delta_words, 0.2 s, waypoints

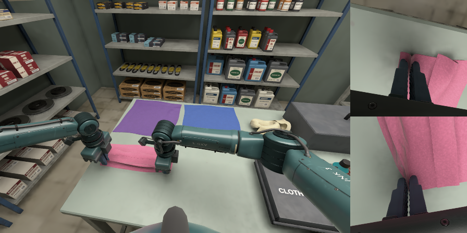R -34 533 315, -1 100 1, 15 -1 99, 5. L -286 533 354, -1 100 1, 16 -1 99, 5. Base. Head 0 40. Camera 547, 0 64 77, 100 0 0

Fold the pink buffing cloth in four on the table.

R right 2 up 29 away 7 tipnear 1 close 1 L right 1 up 29 away 7 tipleft 1 close 1 B500500500 E500500
